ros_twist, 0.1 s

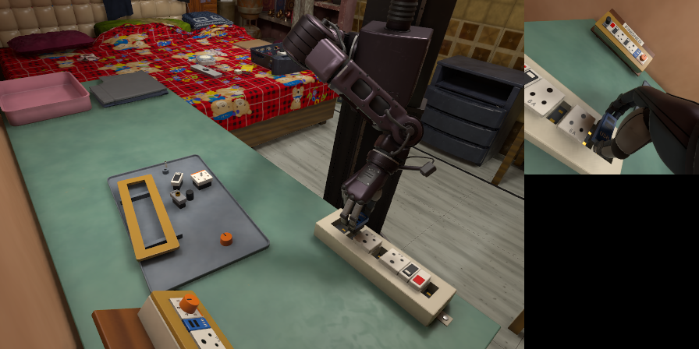R 481 69 88, 0 1 -100, 91 -42 -1, 40, tips 13 12 105, 20 64 105, 6 65 105, -8 35 47, -18 35 43. Base. Camera 1048 108 568, -73 -35 -58, -46 89 4

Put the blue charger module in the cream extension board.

twist: {linear: {x: -0.007, y: 0.003, z: -0.042}, angular: {x: 0.07, y: 0.00, z: -0.02}}
gripper: {position: 0.026}
thumb: {thumb_x: 0.000, thumb_y: 0.000, thumb_z: 0.000}
index: {index_x: 0.000, index_y: 0.000, index_z: 0.000}
middle: {middle_x: 0.000, middle_y: 0.000, middle_z: 0.000}
ring: {ring_x: 0.000, ring_y: 0.000, ring_z: 0.000}
little: {little_x: 0.000, little_y: 0.000, little_z: 0.000}
cmd_vel: {linear: {x: 0.000, y: 0.000}, angular: {z: 0.00}}
